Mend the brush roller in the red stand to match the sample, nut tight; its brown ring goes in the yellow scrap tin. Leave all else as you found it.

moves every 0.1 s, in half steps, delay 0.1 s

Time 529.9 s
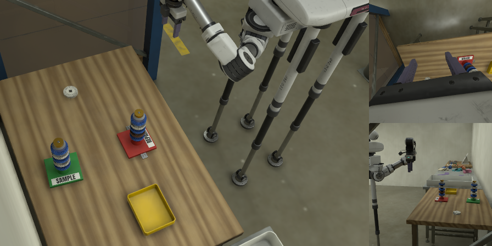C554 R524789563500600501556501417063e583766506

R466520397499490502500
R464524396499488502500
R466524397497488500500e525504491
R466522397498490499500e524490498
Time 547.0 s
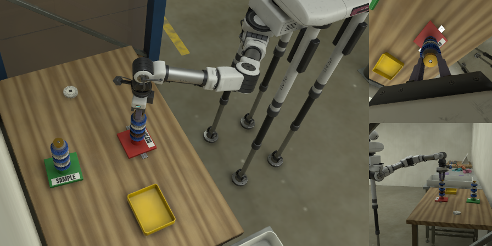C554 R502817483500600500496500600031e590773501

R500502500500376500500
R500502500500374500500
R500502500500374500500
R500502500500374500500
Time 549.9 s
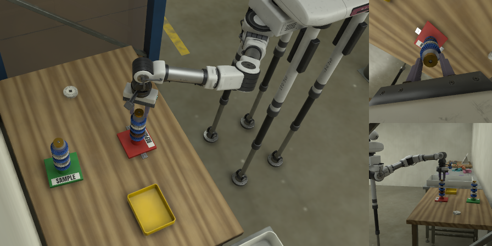C554 R502817483500600500405500530041e590772501

R500500500500624500500
R500500500500626500500
R500500500500626500500
R500500500500626500500
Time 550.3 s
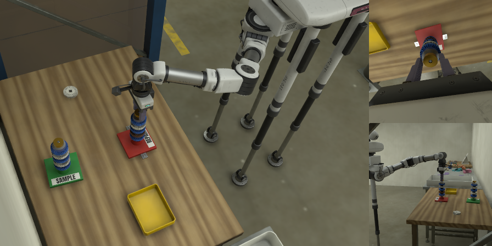C554 R502817484500600500464500593041e589776500

R500500500500624500500
R500500500500624500500
R500500500500626500500
R500500500500626500500
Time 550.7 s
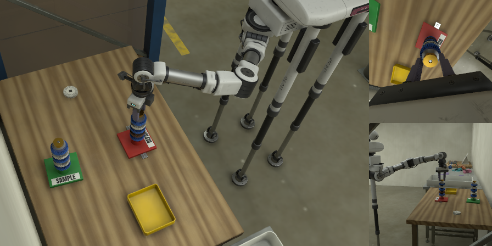C554 R502817483500600500550500587041e589779499

R500502500500624500500
R500500500500624500500e497500500
R500500500500626500500e499492502
R500498500500626500500
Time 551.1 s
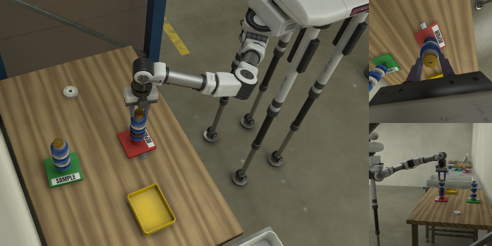C554 R502817484500600500599500516041e589780499

R500500500500626500500
R500502500498624499500
R500500500498622499486
R500500500500604500500
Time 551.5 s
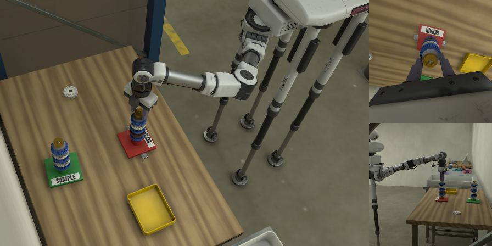C554 R502817483500600500574500433041e589781499

R500500500500580500500
R500500500500544500500
R500500500500510500500
R500500500500474500500
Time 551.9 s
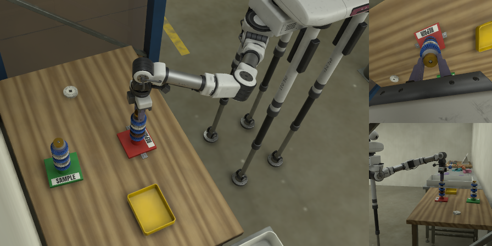C554 R502817483500600500536500407032e588782498

R500500500500442500494
R500500500500410500500
R500500500500388500500
R500500500500378500500
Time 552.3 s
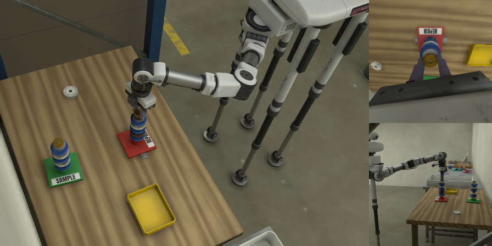C554 R502817483500600500574500433031e588781499

R500500500500374500500
R500500500500374500500
R500500500500374500500
R500500500500376500500
